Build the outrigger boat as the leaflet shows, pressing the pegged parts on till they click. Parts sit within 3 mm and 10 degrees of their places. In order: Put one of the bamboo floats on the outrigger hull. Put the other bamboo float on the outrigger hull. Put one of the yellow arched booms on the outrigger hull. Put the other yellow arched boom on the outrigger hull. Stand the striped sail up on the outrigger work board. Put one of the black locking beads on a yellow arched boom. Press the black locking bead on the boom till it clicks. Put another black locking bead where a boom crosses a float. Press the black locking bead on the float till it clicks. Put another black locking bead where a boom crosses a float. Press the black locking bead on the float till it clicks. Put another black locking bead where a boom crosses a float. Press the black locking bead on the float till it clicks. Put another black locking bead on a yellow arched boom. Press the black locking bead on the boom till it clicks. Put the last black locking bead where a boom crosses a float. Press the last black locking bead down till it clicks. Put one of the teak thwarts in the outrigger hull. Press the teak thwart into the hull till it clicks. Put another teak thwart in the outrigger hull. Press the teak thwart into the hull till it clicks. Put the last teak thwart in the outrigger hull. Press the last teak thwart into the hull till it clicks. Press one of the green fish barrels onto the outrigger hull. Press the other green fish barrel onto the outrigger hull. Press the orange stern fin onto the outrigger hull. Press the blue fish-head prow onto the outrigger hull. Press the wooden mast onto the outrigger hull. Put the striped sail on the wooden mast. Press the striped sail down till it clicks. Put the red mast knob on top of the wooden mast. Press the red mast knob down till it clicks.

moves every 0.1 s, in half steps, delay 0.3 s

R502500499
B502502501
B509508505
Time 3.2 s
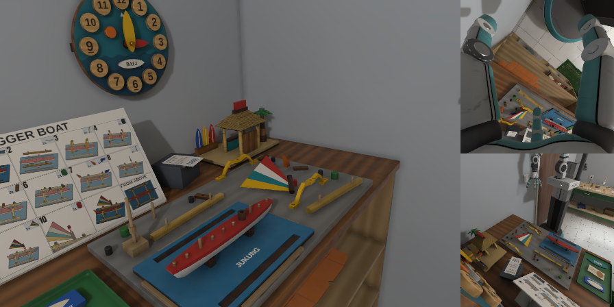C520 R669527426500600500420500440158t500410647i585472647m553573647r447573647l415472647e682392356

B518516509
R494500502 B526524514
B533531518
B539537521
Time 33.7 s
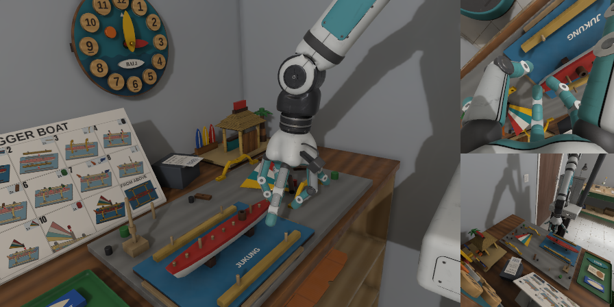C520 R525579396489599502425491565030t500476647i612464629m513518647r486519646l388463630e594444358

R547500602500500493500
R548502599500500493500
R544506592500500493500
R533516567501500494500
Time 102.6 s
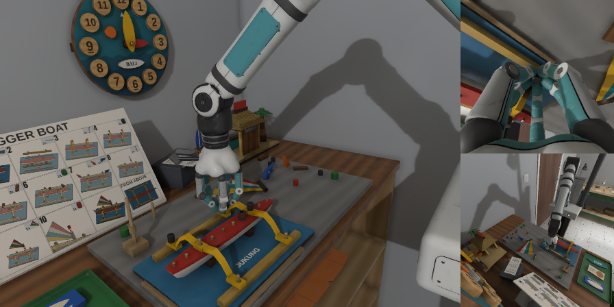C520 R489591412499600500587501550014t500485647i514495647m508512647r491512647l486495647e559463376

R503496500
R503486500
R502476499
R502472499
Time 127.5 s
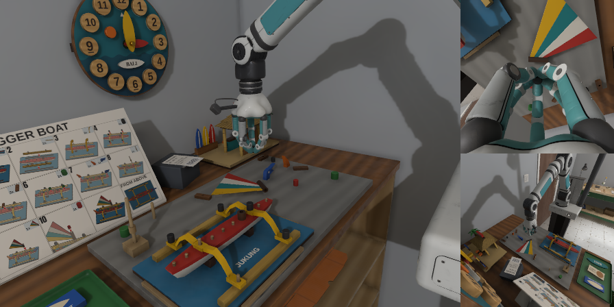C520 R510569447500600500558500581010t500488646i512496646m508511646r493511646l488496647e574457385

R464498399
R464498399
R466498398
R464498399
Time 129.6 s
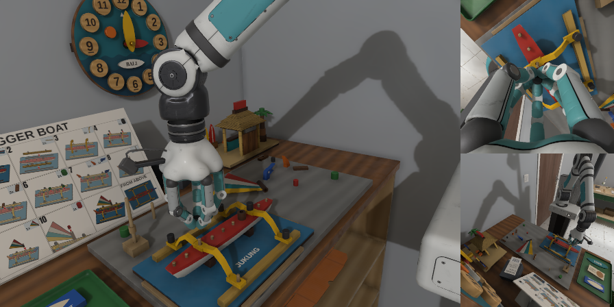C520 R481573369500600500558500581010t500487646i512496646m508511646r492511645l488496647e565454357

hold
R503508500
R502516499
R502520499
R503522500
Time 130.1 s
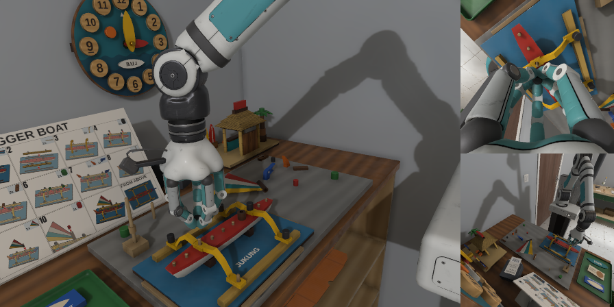C520 R481573369500600500558500581010t500488646i512496646m508511646r492511646l488497647e565454357

R503522500502500499500
R503520500
R503520500i489504493l513503492
R503518500
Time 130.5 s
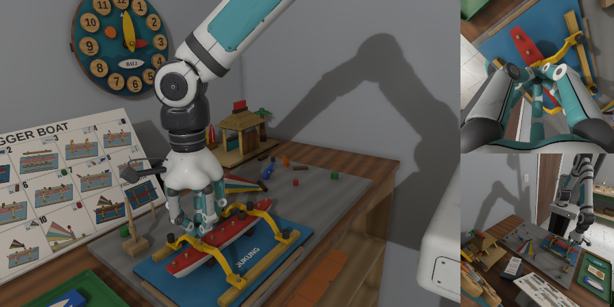C520 R481578369500600500558500581010t500488646i512496646m508511646r492511646l488497647e563455357

R503510500
hold
hold
Rt500505497i491503495m495492495r504493496l510503494
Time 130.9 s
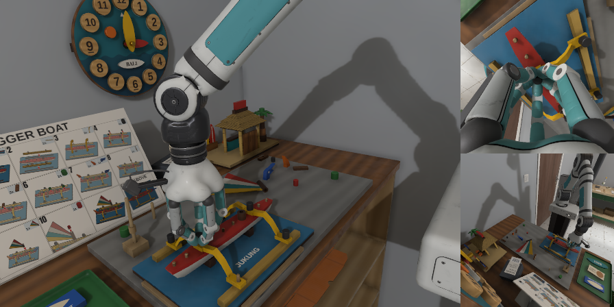C520 R481582369500600500558499581010t500488646i512496646m508511646r492511646l488496647e560457357

Rt500502499i497501498m498497498r501498498l503501498
Rt500499500i501500500m500501500r500501500l499500500
hold
Rt500499500i501500500m501501500r499501500
Rl499500500
Rt500497500i503499500m502502500r498502500l497499500
Rt500497500
hold
Rl498499500
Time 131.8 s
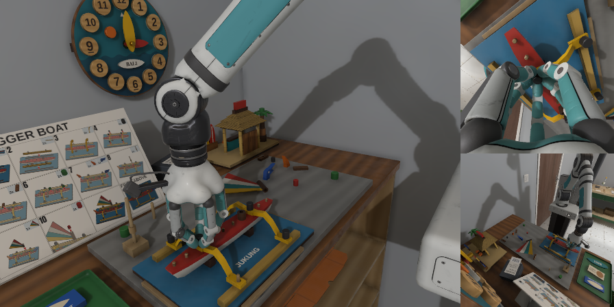C520 R481583369500600501558499581014t500486646i514495646m509513647r491513646l487496647e560457358

R503496500
R503486500
R503476500l499500500
R503472500498500501500t500499500i501500500l499500500
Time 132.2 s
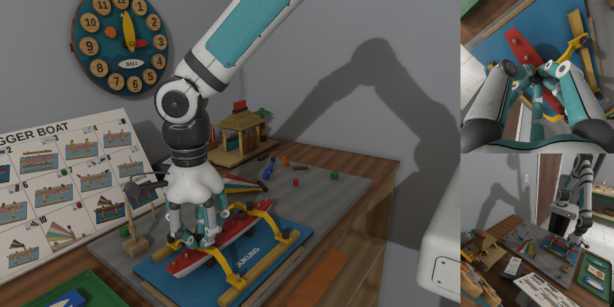C520 R481583369500600501558499581019t500483646i516495646m510514647r490514646l484495647e560457358

R502474499
R503484500
hold
hold
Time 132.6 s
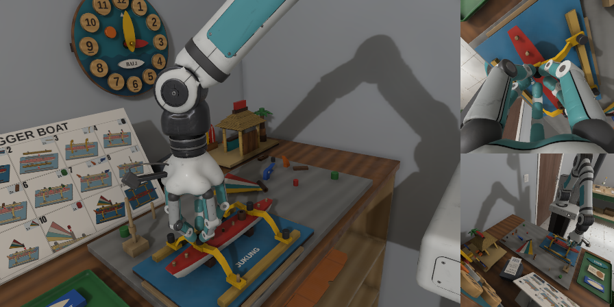C520 R481578369500600500558500581019t500482646i517495646m511514647r490515646l483494647e562456357

Rm500501500
Rt500501500i499500500m499498500r500499500l502501500
Rt500504500i496501500m497496500r502497500l505502500
hold
Rt500504500i495501500m497495499r502497500l506502499
Rt500504500i495502500m497495500r502496500l506502500
Rt500504500i495502500m497496500r502496500l505501500
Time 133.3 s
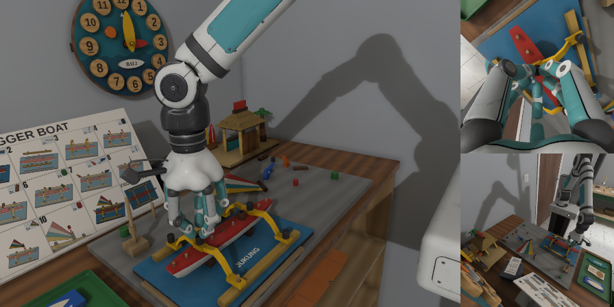C520 R481577369500600500558500581018t500483646i516495647m510513647r490514646l484495647e563455357

Rt500505500i495502500m497496500r503496500l505501500
Rt500505500i494502500m495494502r503496500l508502502
Rt500506499i492503501m495494501r504495499
Rt500507499m496494499r505493501
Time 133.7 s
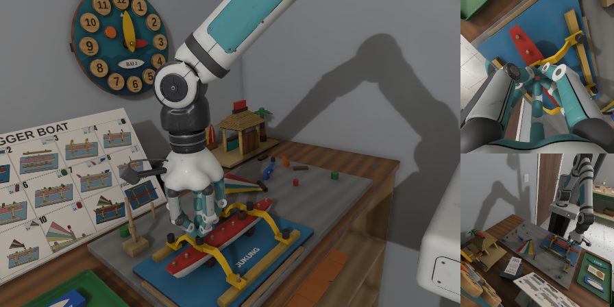C520 R481577369500600500558500581009t500487647i512496647m507509647r492511647l489497648e563455357

Rt500505497i491503497m495492496r506492499l509503496
R502504499t500508496i488504495m493490495r506492494l512504495
R502514499i488505495r507491492
R503520500r506491492
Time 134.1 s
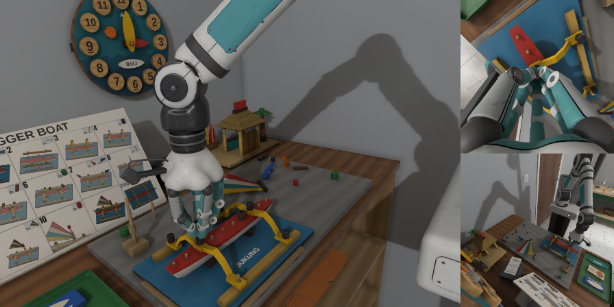C520 R481577369500600500558500581006t500489649i510496651m505508651r493510650l491497651e563455357

R504522502m494492495
R504528502m494491495l511504495
R504534502t500507496i490505494m494492495r506491494l510504495
hold
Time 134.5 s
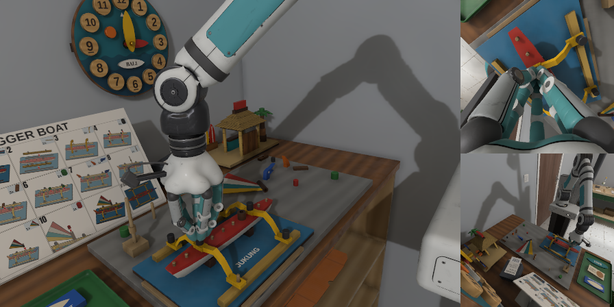C520 R480579369500600500558500581004t500489649i509496652m503506650r492510650l492498651e562456357

R504534502i491505495m493492495l510504495
R504534502l510504495
Rt500506496m493492495r506491494
R504530502i491505495l509505495
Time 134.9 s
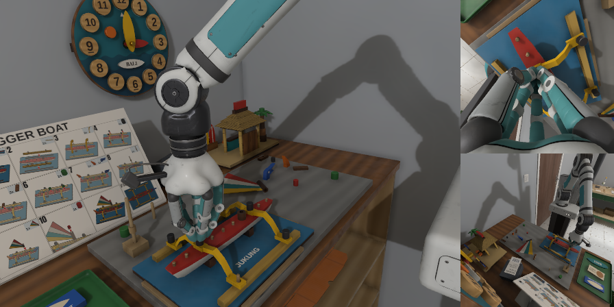C520 R480579369499600500558501581004t500489648i509496651m502505650r491510650l493498651e561456357

R504512502t500501497i496503497m496497498r502495496l504503498
R505490504t500492498i507499497m502506499r497503497l492499498
R506468508t500487499i515497496m509515500r493508498l482496499
R512450519t500488500i515497496m508513497r494508498l485497496
R523450548501498502500i511497498r496506499
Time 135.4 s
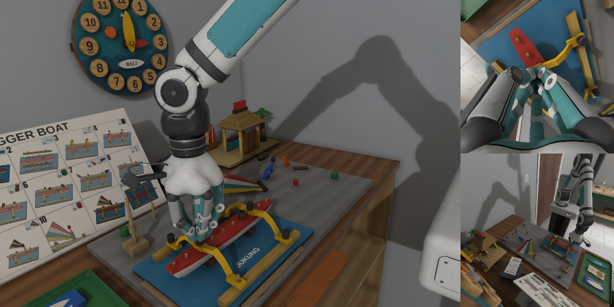C520 R480579369500600500558500581004t500489648i510496651m502505650r491510649l492498651e562456357

R533464577t500498500m505505498l495498498
R538482597500498500500i501499500r500501500
R542494601500496500500
R542498601500496500500i499500500m502501500r501500500l500499500
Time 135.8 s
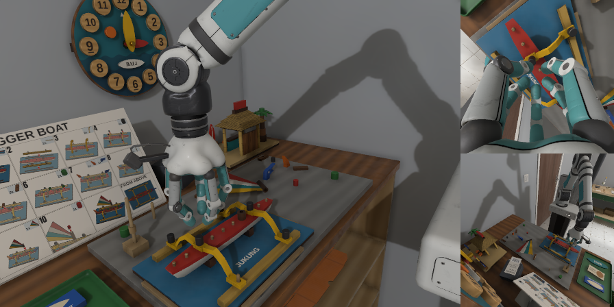C520 R482571374500600500558500582028t500476647i523494647m508516647r485517646l479495647e567453358

R542498601502496499500
R541498604502496499500t500501500i499500500m501500500r501500500
R541500604500496500500m501500500
R542500601500496500500i499500500m501500500r501500500l501499500
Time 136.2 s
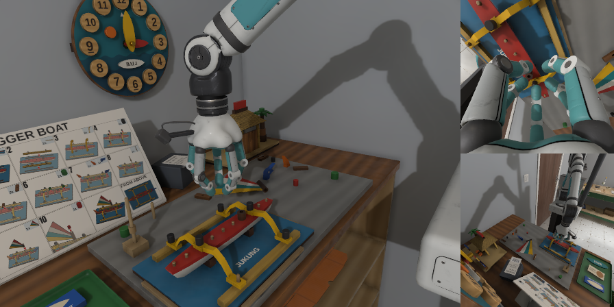C520 R491569396499600499556501583031t500476647i524493647m512519647r485519646l477494647e572452365

R542498601502496499500i499500500
R540498603503494500500
R540500603
R542498601502496499500
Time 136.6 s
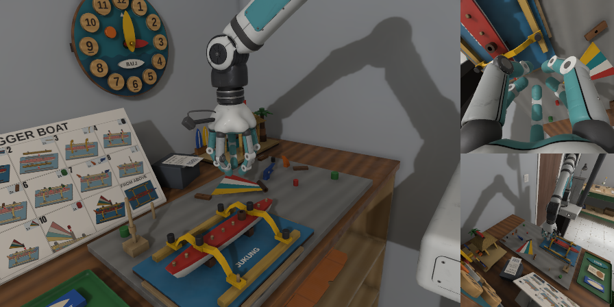C520 R499569419500600499553501585030t500477646i523493647m513519647r486519646l477493647e573453373

R543498603502494499500
R540498603500494500500
R542500601500496500500
R542500601503496500500
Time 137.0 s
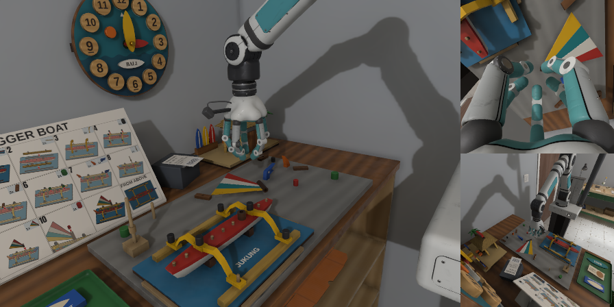C520 R508569441500600500550500587030t500477646i522493647m513519647r486519646l478493647e574456382

R542498601503496500500
R540498603500496500500
R540498603500496500500
R542500601502496499500
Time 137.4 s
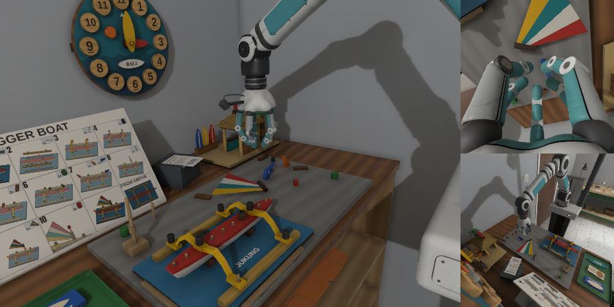C520 R517569464500600500547500588030t500477646i522493647m513519647r486519646l478493647e575461393

R540502600503496500500
R538516594501496502500
R533538583500496500500
R521568552
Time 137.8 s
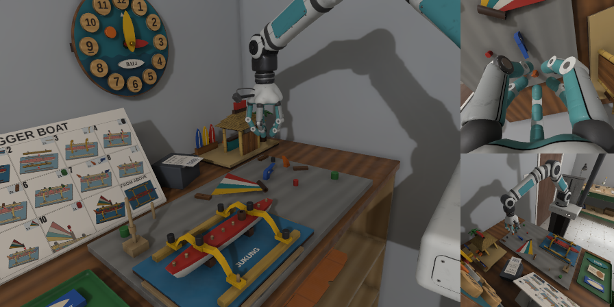C520 R525569487500600499544501590030t500477646i522493647m513519647r486519646l478493647e575470406

R510586520503498500500
R502576503503498500500
R500552497
R500526497
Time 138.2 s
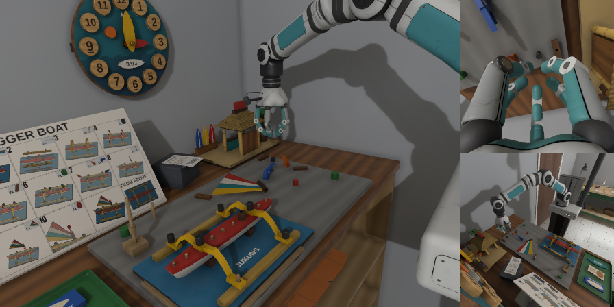C520 R532578504500600499542501591030t500477646i522493647m513519647r486519646l478493647e576484418

hold
hold
hold
hold
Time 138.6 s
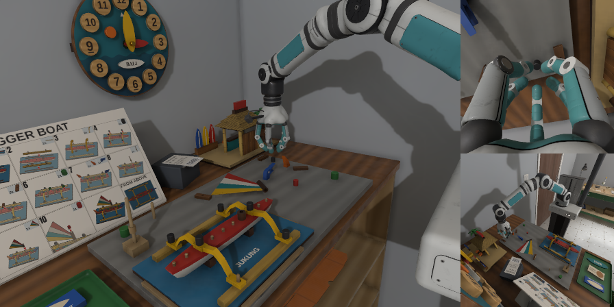C520 R532590505500600500541500591030t500477646i522493647m513519647r486519646l478493647e574489420

hold
R499498496
hold
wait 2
R502518499
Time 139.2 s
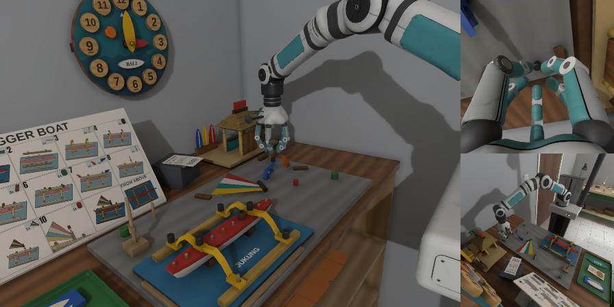C520 R532590505500600500541500591030t500477646i522493647m513519647r486519646l478493647e574488420

R502536499
R500542497
R500532497
R502518499
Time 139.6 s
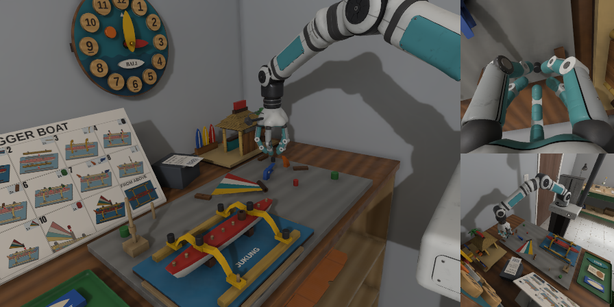C520 R532593504500600500541500591030t500477646i522493647m513519647r486519646l478493647e574489420

R502504499
hold
hold
Rt500501500i498500500m499498500r501499500l502501500
